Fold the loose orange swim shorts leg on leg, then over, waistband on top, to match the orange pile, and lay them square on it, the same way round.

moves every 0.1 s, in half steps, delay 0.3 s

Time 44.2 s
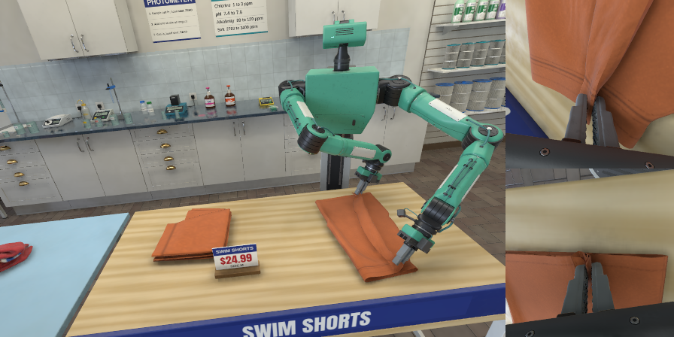C525 R613676529459591493589542516015e552592510 L604675416440576475576564513015e704598485

R488494499 L489490502
R487494501500500500510 L489490502500500500510
R487492501 L489488502
R488492499500500500510 L489490502500500500510
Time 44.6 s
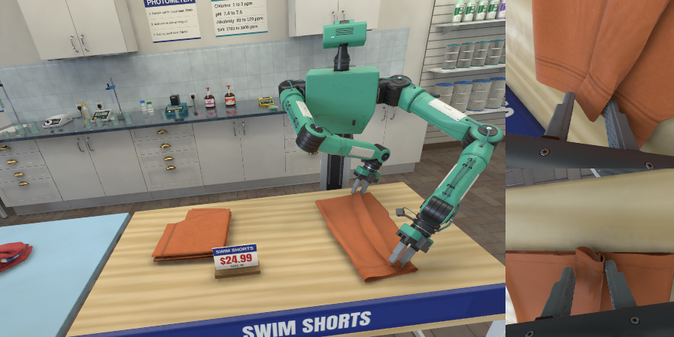C525 R611675529459591492589542515035e550592510 L602674415439576476575564513035e703597484

R488494499 L491490502
R489494502 L491490502
R493496503
hold
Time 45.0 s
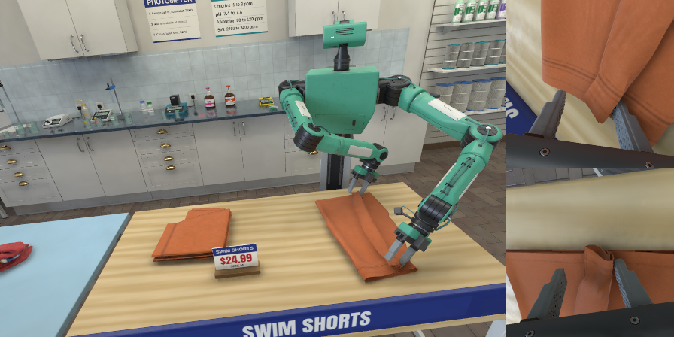C525 R608674529459591493589542515055e548590509 L600672415439576476575564513055e702597484

hold
R500500502500500498500 L498498502499500496500
R500500502501500496500 L498500502500500492500
R498502502502500492500 L495502503502500484500
